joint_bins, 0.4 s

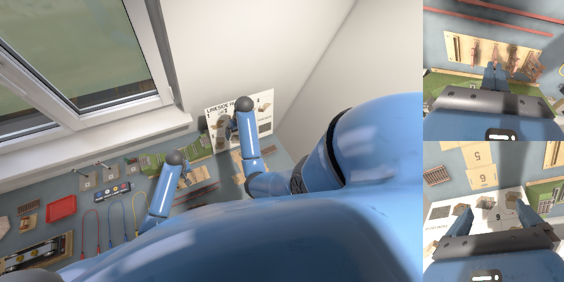R joints 14 8 106 0 -114 -14, 460 -309 193, 0 0 -100, 0 100 0, 94. L joints -33 1 95 0 -96 33, 386 20 86, 0 0 -100, 0 100 0, 5. Torso joints 771. Base. Camera 92 -24 919, 45 -18 -87, -36 -93 0

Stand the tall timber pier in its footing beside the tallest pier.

128 129 127 128 128 128 255 133 155 117 128 112 123 1 128 128 128 128
